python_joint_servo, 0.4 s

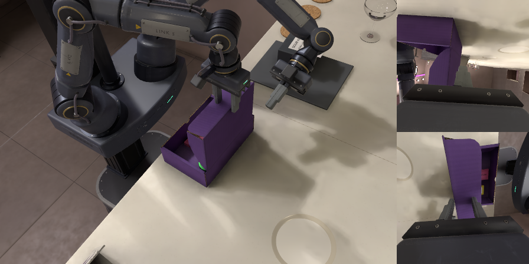R joints -49 37 -31 73 0 82 116, 482 -35 231, -1 0 -100, -100 8 1, 42. L joints 8 50 0 70 42 83 62, 546 91 136, -18 -89 -42, 98 -18 -4, 0. Torso joints 494. Base. Camera 833 -559 940, -40 46 -79, 82 56 -10
right.servo_j([-0.851, 0.644, -0.546, 1.281, -0.004, 1.428, 2.031])
right.gripper.move(0.042)
left.servo_j([0.135, 0.870, 0.006, 1.220, 0.725, 1.457, 1.086])
left.gripper.move(0.000)
torso.move(0.494)
base.move(0.000, 0.000, 0.000)

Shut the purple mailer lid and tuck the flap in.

right.servo_j([-0.969, 0.528, -0.561, 1.541, -0.062, 1.265, 2.100])
left.servo_j([0.086, 1.121, 0.034, 1.074, 0.638, 1.482, 0.948])
